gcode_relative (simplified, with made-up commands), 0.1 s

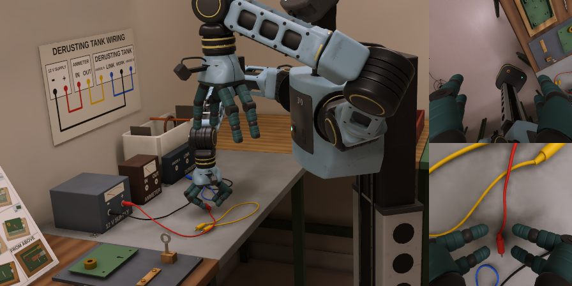R 340 -234 12, -1 0 -100, 99 14 -1, 29, tips 19 -23 109, 19 23 109, -19 23 109, -19 -23 109. L 362 360 407, 0 0 -100, 43 -90 0, 112, tips 19 66 131, 19 -66 131, -19 -66 131, -19 66 131. Base. Camera 506 1359 664, -12 -96 -27, -99 14 -7

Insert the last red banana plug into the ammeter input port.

T1 G91 G1 X0.0 Y0.1 Z-4.2 A0.0 B0.0 C0.0 S29.1
